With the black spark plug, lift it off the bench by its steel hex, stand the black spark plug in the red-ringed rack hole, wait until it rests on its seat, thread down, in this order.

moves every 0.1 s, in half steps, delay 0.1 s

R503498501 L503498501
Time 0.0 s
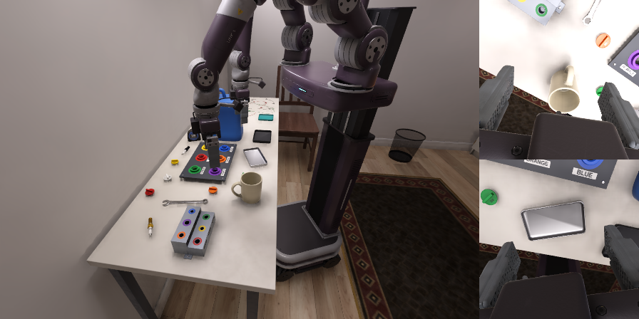C534 R504596469501600501476500597094e518470479 L480587382500600499476501597094e524479398

B501501503
B502504512
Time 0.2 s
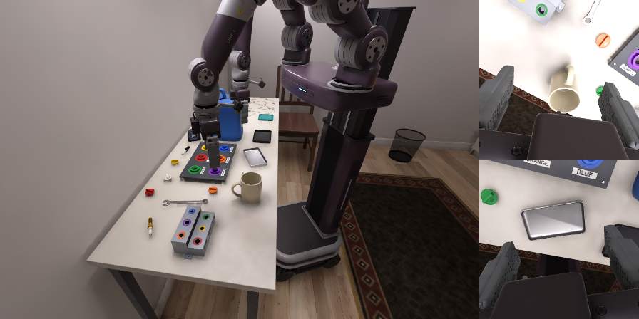C534 R504596469501600501476500597094e518470479 L480587382500600499476501597094e524479397

B505509525
B507513538
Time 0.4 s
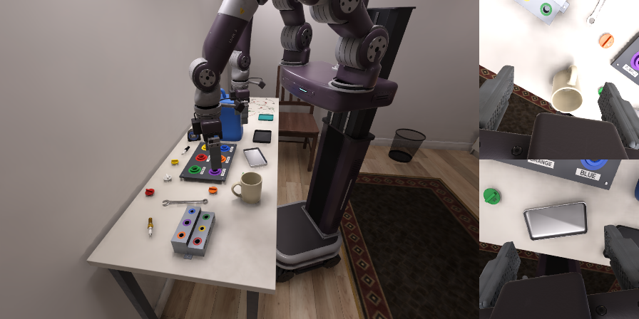C534 R503596466501600500473500596094e518470477 L482587379500600499473501596094e525479396

B509517548
B511520558
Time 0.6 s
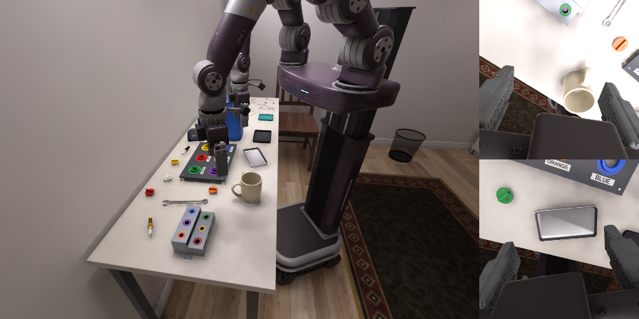C534 R503596457501600500467500595094e517470470 L487587369500600499468501595094e528479390

B512523566
B513526573
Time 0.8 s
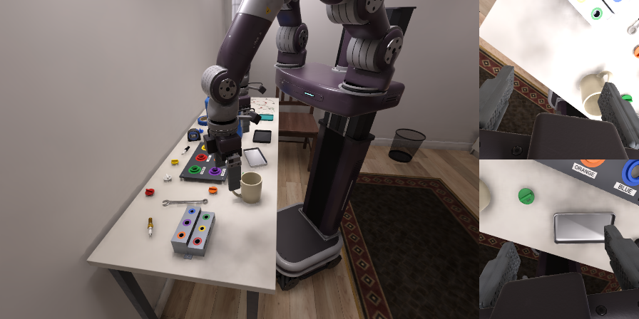C534 R503596444501600501459500591094e516470460 L495587355500600499459501591094e534479380

R503498501 B513527577
B514528579
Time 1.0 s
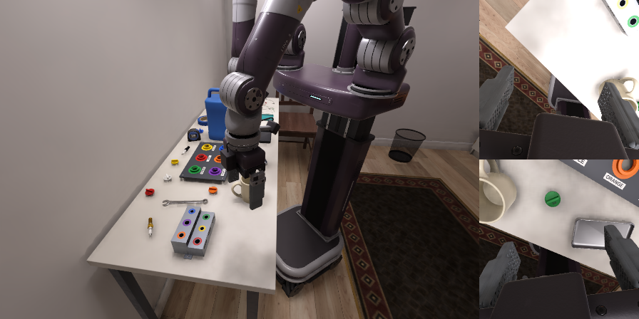C534 R505596429501600501449500586094e516470446 L507587339500600499449501586094e542479369

L503498501 B514528578
B514527577
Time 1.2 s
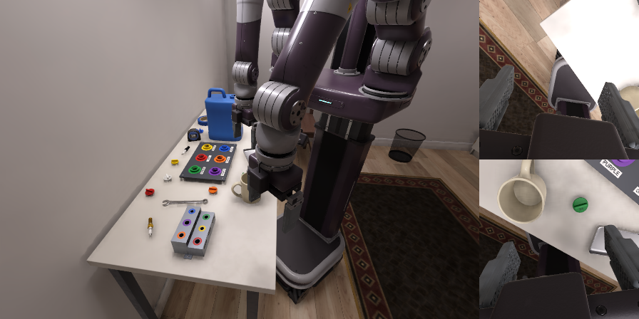C534 R508596412501600501440500580094e517470431 L521587323500600499440500580094e553478358

B512525572
B511523566
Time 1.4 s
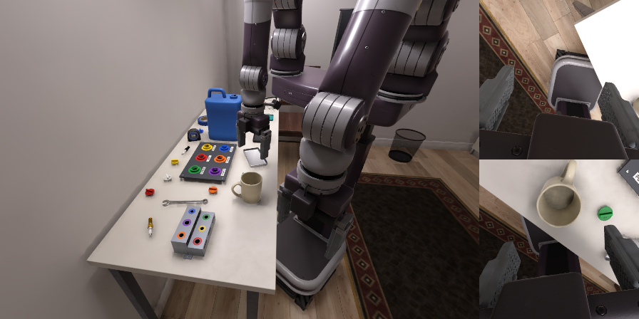C534 R514596397500600501431499573094e520470417 L536588310500600500431500573094e564478348

B510520557
B509516547
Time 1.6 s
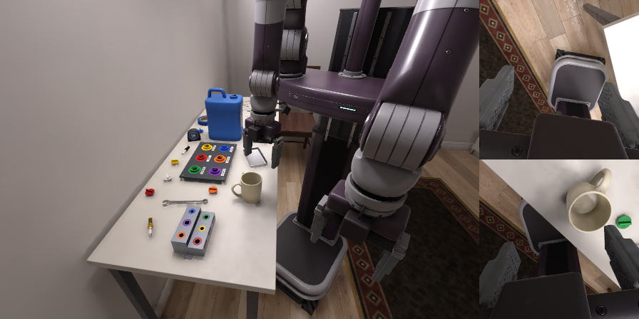C534 R520596385500600501425499566094e525470405 L550588301500600500425500566094e575478340

B507512535
B505508523
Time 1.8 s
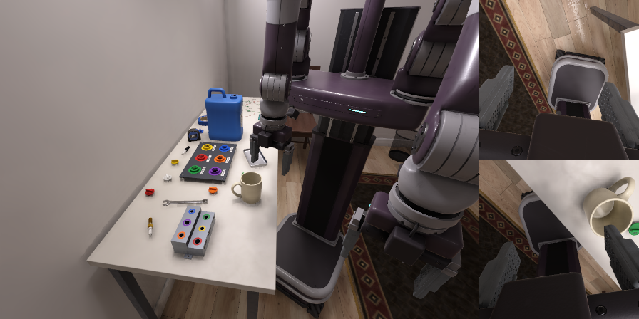C534 R524596377500600501421499561094e529470396 L560588295500600500421500561094e583478336

B502504511
hold
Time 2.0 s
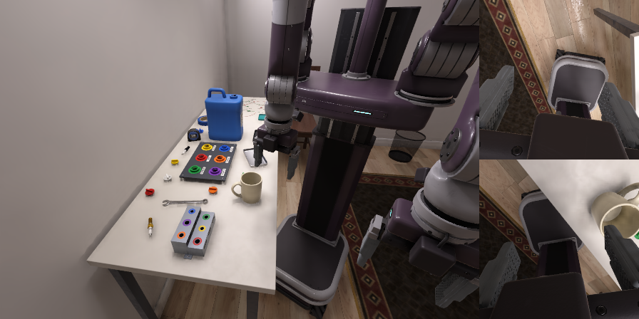C534 R526596374500600501419499558094e531470392 L564588292500600500419500559094e588478333

hold
hold
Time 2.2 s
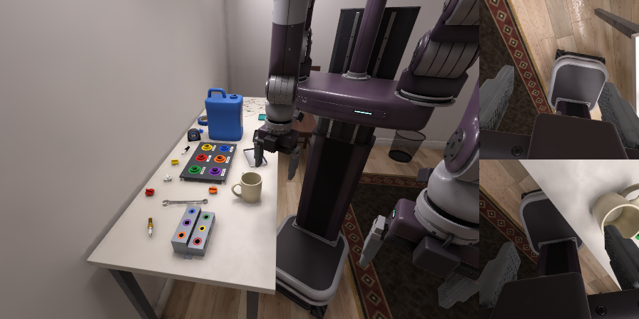C534 R526596374500600501419500558094e531470391 L565587293500600499419500558094e588478333

hold
hold
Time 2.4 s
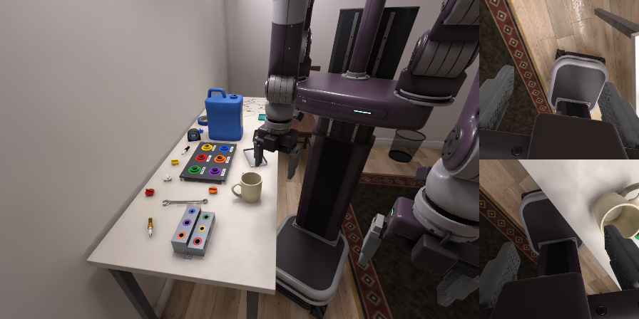C534 R526596374500600501419500558094e531470391 L565587293500600499419501558094e588478333

R485500517500508500500
R467500537500518500460
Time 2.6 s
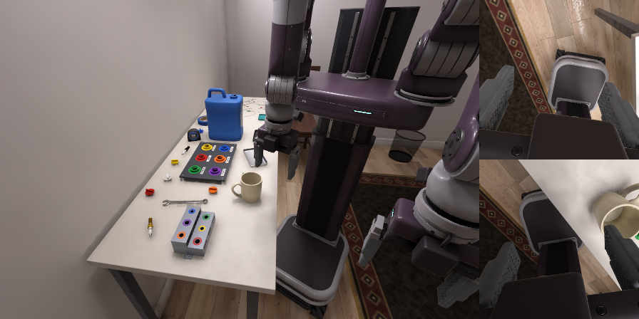C534 R526596374500600501419500559094e531470391 L565588293500600499419500558094e588479333

R441502562500532500460
R420506581498544501460
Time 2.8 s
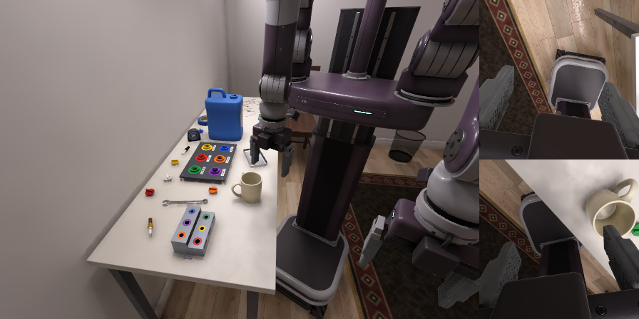C534 R522596379500600501424500565076e528470393 L565588293500600499419500558094e588479333

R409510595499556503500e422506557 Le499502496
R403512597498562505500e428512578 Le499502496
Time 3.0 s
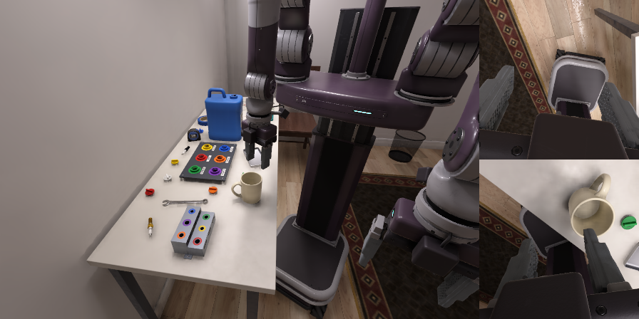C534 R513597388500600500437500578052e521470397 L565587293500600499419500558094e588479333

R399514598498566505500e439520591 Le499502496
R399514596500568504500
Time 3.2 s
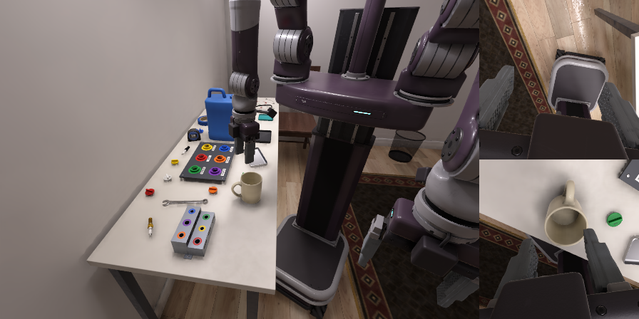C534 R503599398499600499456501590052e512471404 L564587293500600499419500558094e588478333

R396514595500572506500
R396516595501574508500
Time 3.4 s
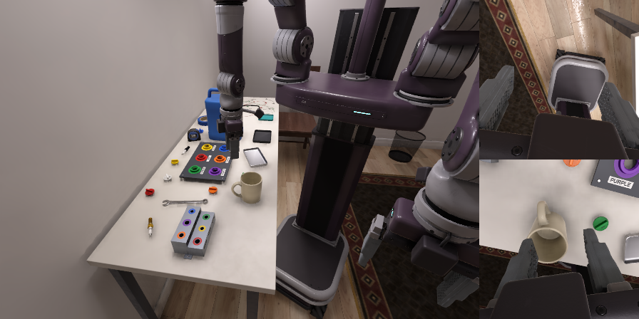C534 R493601408498600499481501598052e505474413 L564587293500600499419500558094e588478333

R398518595503574507500
R397520597503576507500
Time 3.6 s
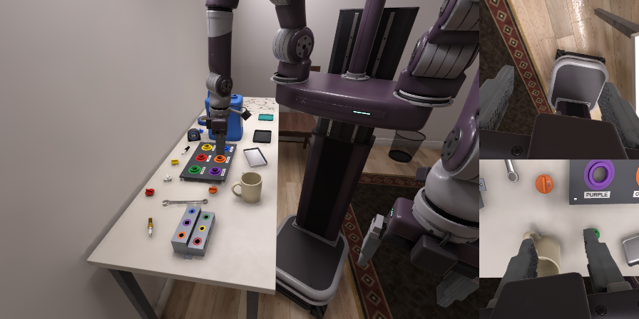C534 R482603418496600500507501600052e501477422 L564587293500600499419500558094e588478333

R399522598504576509500
R399524598506578509500
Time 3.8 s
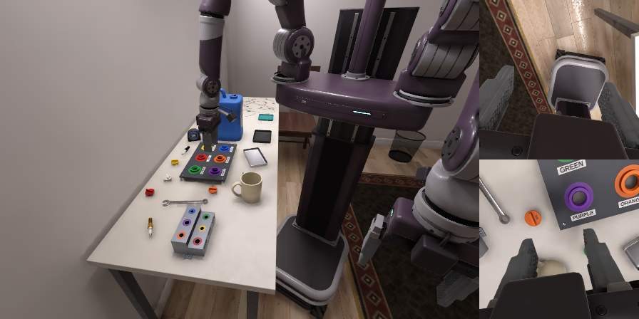C534 R472606427494600502534500594052e496481430 L564587293500600499419500558094e588478333

R404528599506580509500
R404532601507582508500
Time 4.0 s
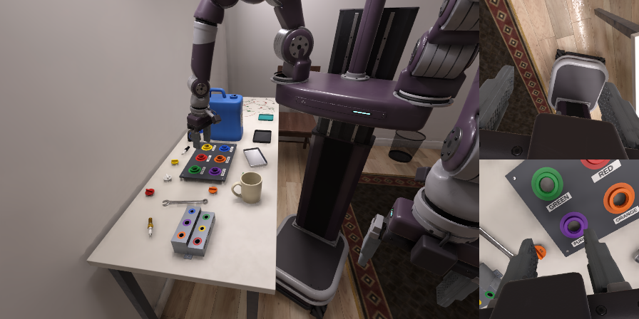C534 R462609437493600505559500581052e493486437 L564587293500600499419501558094e588478333

R407534602509582507500
R412538602509584505500
